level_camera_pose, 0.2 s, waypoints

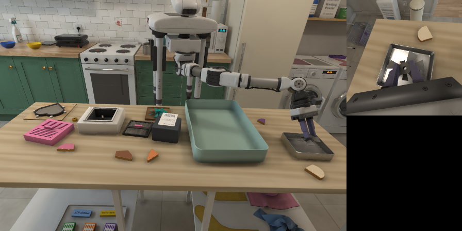R 616 488 726, 23 79 -57, -92 -1 -38, 29. Base. Camera 567, 2 50 87, 100 -3 0
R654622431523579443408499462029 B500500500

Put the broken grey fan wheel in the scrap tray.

R655629431523579443408499462000
